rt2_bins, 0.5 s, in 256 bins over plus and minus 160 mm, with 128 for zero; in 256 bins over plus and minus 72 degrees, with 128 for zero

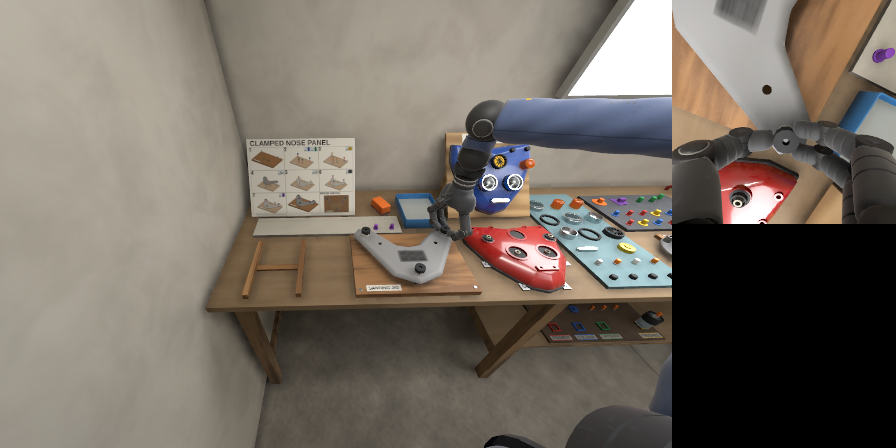R 669 -481 69, 0 1 -100, 98 21 0, 20, tips 0 -23 158, 15 20 160, -15 20 161. Base. Camera 140 -23 598, 76 -13 -64, -17 -99 0

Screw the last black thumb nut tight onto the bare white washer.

0 133 134 138 128 128 128 201 128 124 129 128 135 128 128 134 128 128 128 128
